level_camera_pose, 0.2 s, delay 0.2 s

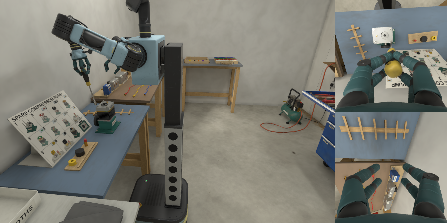R -429 343 1501, -35 93 14, -94 -34 -8, 46, tips 18 -31 131, 19 31 131, -19 31 131, -19 -31 131. L -488 277 1154, 17 98 -3, -18 0 -98, 0, tips 20 11 129, 19 -4 128, -19 -9 129, -19 10 129. Base. Camera 667, 0 42 91, 100 0 0
R393586625465593514406466492046t500500500i500500500m500500500r500500500 L378569538517598497482500402000t500500500i500500500m500500500r500500500 B500500500

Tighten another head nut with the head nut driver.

Rm500501500r500499500 L378569539517598496482499402000t498490496i500515492m500519491r500483492
